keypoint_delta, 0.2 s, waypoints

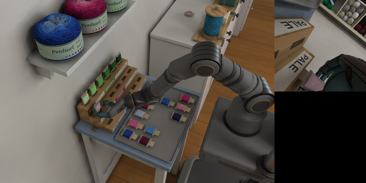R -158 821 664, -90 17 39, -40 0 -92, 30, tips 13 18 104, 18 60 105, 3 61 105. Base. Camera 922, 0 74 68, 100 0 0

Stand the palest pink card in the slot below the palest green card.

R500506500495500488506500513t500500500i500500500 B500500500
